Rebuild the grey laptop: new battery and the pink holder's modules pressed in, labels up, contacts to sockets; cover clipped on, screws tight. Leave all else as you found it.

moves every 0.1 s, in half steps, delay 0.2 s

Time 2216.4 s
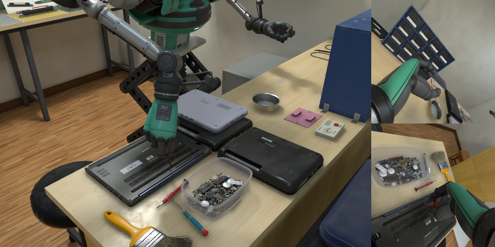C531 R486623421489595528495528404010t516532624i524558625m505556625r490544556l478542550e427528469 L590594575479500402402500521042t515482624i523425626m506425625r490460566l479461560e535562691

hold
hold
hold
R498504499t500516495i497489496m501495497
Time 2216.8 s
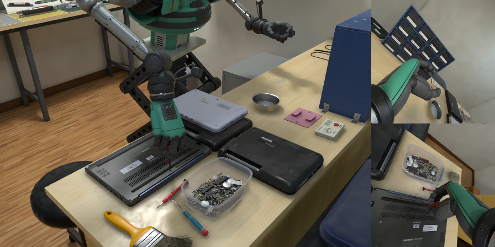C531 R486623421478595520541528413010t516532624i524558625m505556625r490544556l478542550e425524471 L590594575478500402402500522042t515482624i523425626m506425625r490460566l479461560e535562691

R497508497
R498510499500500500500
R500508500
hold
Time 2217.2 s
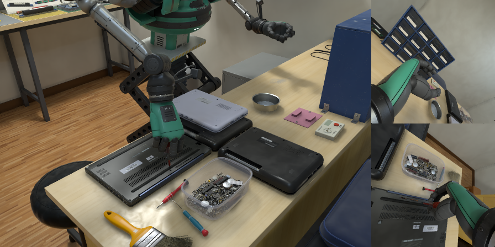C531 R485624421478595520541528413010t516532624i523558625m507557624r490544556l478542550e425525471 L590595575479500402402500521042t515482624i523425626m506425625r490460566l479461560e535562691

hold
R500500500
R500498500
R501496498
hold
R501500498
R500504500
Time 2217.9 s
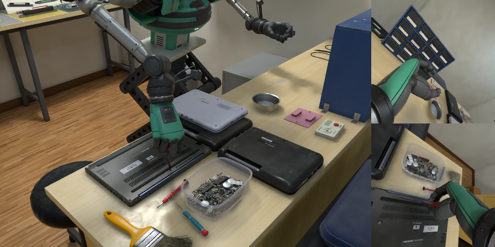C531 R485625421478595520541528413010t516532624i523558625m507557624r490544556l478542550e425525471 L590595575479500402402500521042t515482624i523425626m506425625r490460566l479461560e535562691

hold
hold
R500502500500516500500
R497502500500530500500
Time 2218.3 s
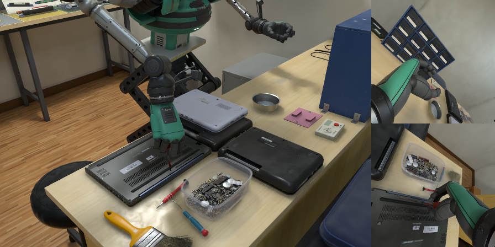C531 R486625421478595520541528413010t516532624i523558625m507557624r490544556l478542550e425525471 L590594575479500402402500521042t515482624i523425626m506425625r490460566l479461560e535562691

R496502502500536500500
R496504502500538500500
R497504500502538501500
R496504502502538501500
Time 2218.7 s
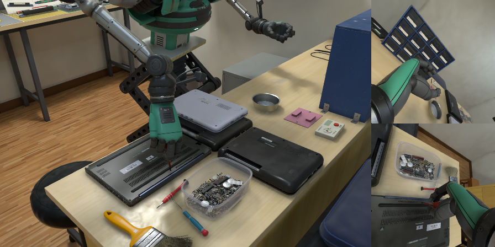C531 R485625421482596523526528407010t515532624i523558625m507557624r490544556l478542550e426526470 L590595575479500402402500521042t515482624i523425626m506425625r490460566l479461560e535562691

R496504502502538501500
R496504502502538501500
R496504502500538500500
R497504503500538500500
